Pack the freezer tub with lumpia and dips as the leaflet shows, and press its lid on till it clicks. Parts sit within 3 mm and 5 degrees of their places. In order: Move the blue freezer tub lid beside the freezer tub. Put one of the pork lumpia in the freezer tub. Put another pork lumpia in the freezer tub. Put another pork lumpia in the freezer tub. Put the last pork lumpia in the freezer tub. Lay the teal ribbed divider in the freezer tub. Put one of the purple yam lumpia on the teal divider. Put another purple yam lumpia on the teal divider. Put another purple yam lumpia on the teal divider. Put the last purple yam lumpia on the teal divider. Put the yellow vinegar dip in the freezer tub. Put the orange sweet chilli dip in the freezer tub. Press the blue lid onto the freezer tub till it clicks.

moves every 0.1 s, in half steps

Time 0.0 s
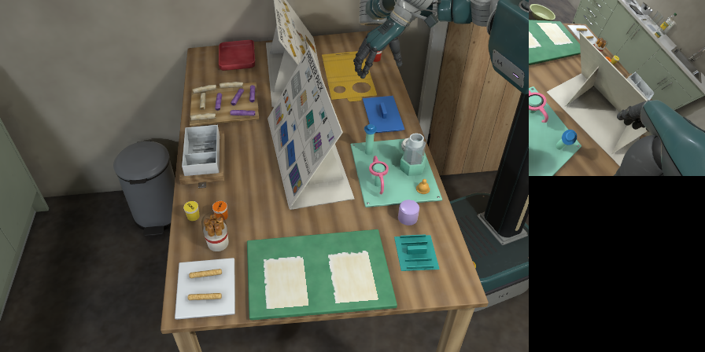C545 R568731582500600501406501465096t515488623i521606624m504606625r487607622l472604602e574726658

R503498498
Rm500498500
Ri498500500m500481499r500489501l500498501
R503500500i496500500m500456485r500458494l502476507
Ri495500500m502444462r502436467l506446496
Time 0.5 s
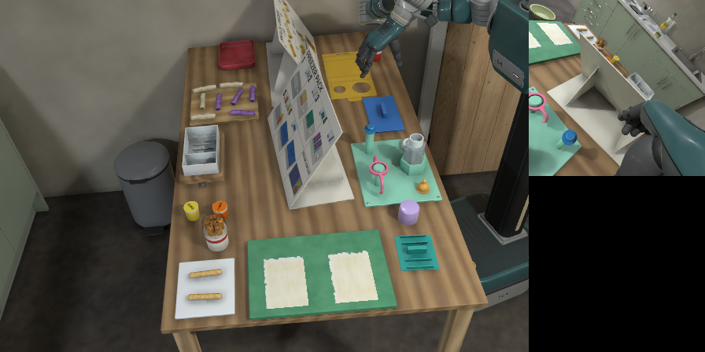C545 R568731583500600501406501465087t515488623i518605624m504574618r487579621l473591608e574726658

Rm502457456r503447447l507438468
Ri498500500m502481467r502476454l504461454
Rr501496475l502487462
Rm500499493l500501484
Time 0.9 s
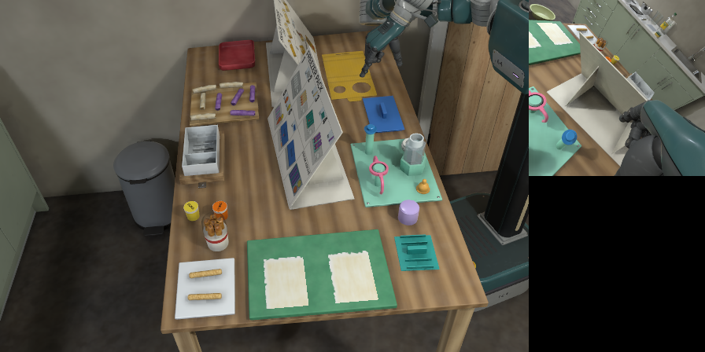C545 R568731583500600501406501465072t515488623i516605624m506544578r490540569l478539563e574726658

Rm500500496r500500498l501500495
Rr500500498 B500501496
Rl500500498 B499504484
B498509468
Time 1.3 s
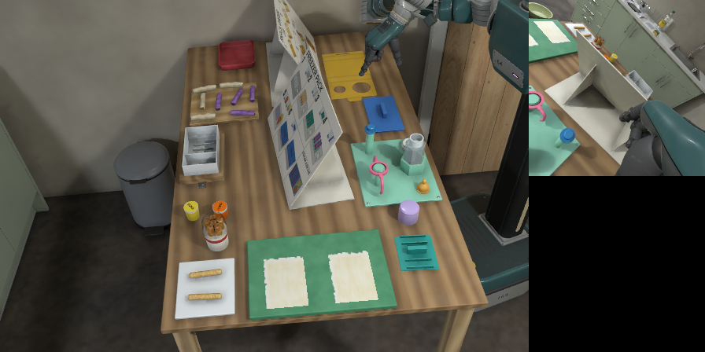C545 R568731585500600501405501468072t515488623i516605624m506544575r490540566l479539560e576726660

Rl500500499 B497514452
B497517441
B497519433
B497520429
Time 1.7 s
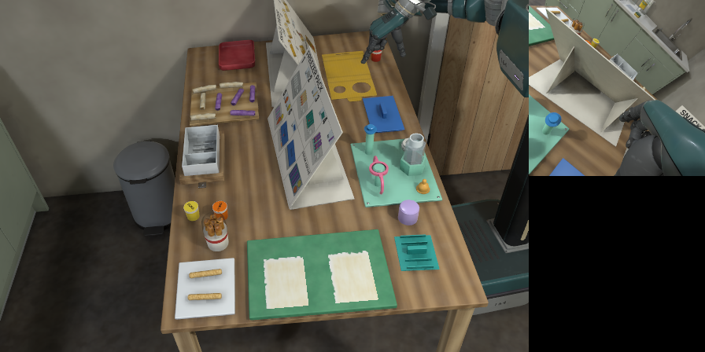C545 R572731599500600501401501485072t515488623i516605624m506544575r490540566l478539560e591726670

B497520429
B497519434
B497517442
B497513453
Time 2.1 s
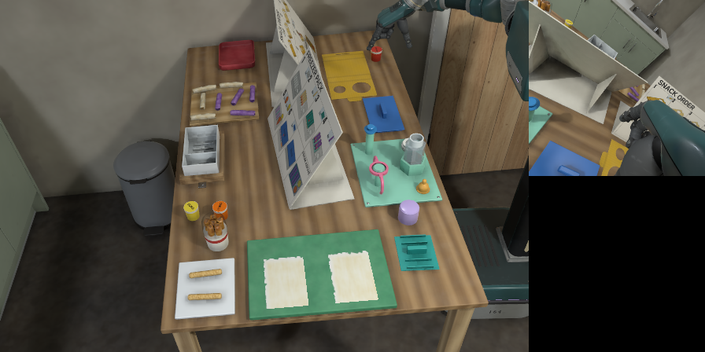C545 R579731612501600501400501504072t515488623i516605624m506544575r490540566l478539560e612726679

B498509467
B499504483
hold
hold
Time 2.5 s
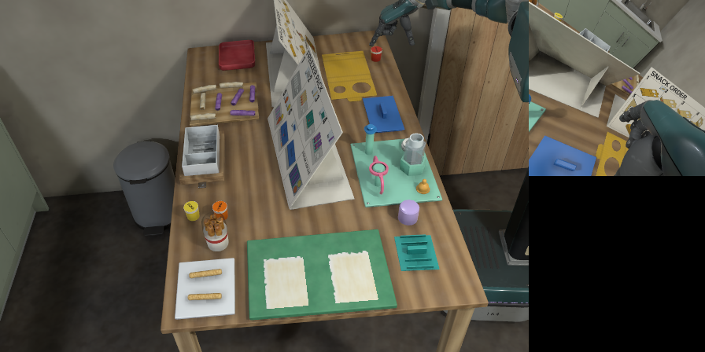C545 R581731615501600501400501509072t515488623i516605624m506544575r490540566l478539560e619727681

hold
hold
R502502496
R500520497500498500500t500506501i499494501e518502516
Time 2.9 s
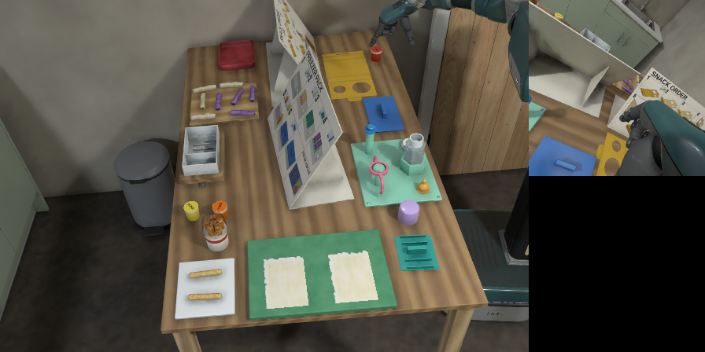C545 R581732615501600501400501508072t515488623i516605624m506544575r490540566l478539560e619727681

R502544499t500511501i499489501e533500530
R500572500500496500500t500512501i500489501e548500539
R499592498498494501500t500513500i500488500e554518537
R499602498498492501500t500513500i500487500
